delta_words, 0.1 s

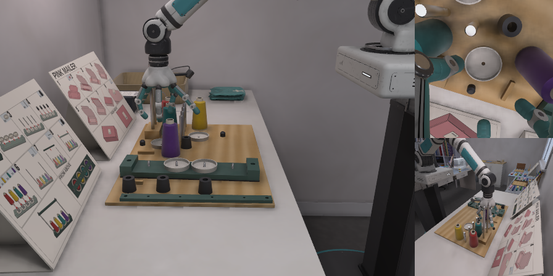R -144 351 1165, 0 100 -1, -55 0 -84, 80, tips 0 -48 147, 113 -37 129, 28 39 147, -28 39 146, -113 -37 129. Base. Camera 471, 0 35 94, 100 -1 0

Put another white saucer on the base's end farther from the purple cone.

R down 45 tipaway 0 open 1t500500500i500500500m500500500r500500500l500500500 B500500500
